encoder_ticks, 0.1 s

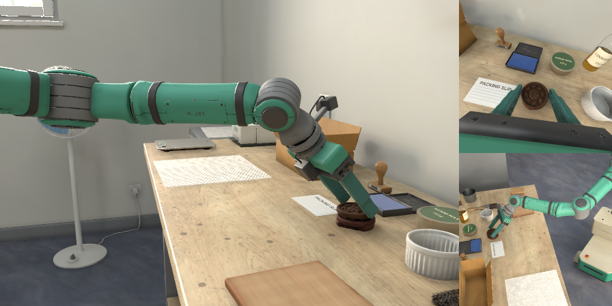R joints 3 78 86 73 -49 -59 134, 769 -531 46, 54 -40 -74, -60 -80 0, 72. Camera -23 -709 323, 84 50 -22, 51 -86 -1
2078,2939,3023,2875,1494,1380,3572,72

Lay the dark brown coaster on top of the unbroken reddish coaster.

2080,2935,3025,2871,1498,1384,3571,62
